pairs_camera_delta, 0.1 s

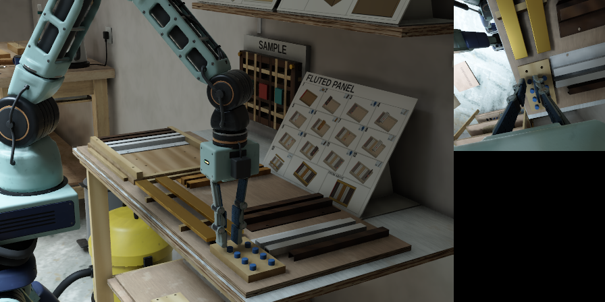R 4 159 1194, -1 96 30, 87 -14 47, 20. Base. Camera 1418, 0 -96 -29

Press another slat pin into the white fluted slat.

position x=+1 y=+12 z=-1 rotation rx=-0.4 ry=+0.0 rz=-0.4
